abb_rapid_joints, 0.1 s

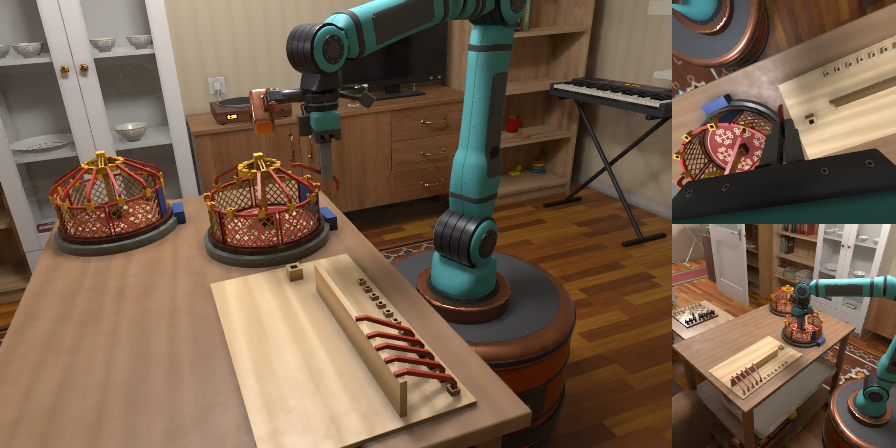R joints 20 -11 112 1 79 31, 522 -153 189, 0 1 -100, 77 63 1, 5. Base. Camera 1317 313 489, -80 -45 -40, -47 88 -6
MoveAbsJ [19.9,-11.0,111.6,1.2,79.0,30.6], vmax, fine, tool0;
g_MoveTo 5.1;
Set_base [0.0,0.0,0.0];

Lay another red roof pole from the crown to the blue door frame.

MoveAbsJ [28.9,-13.4,113.9,0.6,79.3,23.9], vmax, fine, tool0;
g_MoveTo 0.0;
Set_base [0.1,-0.1,0.0];
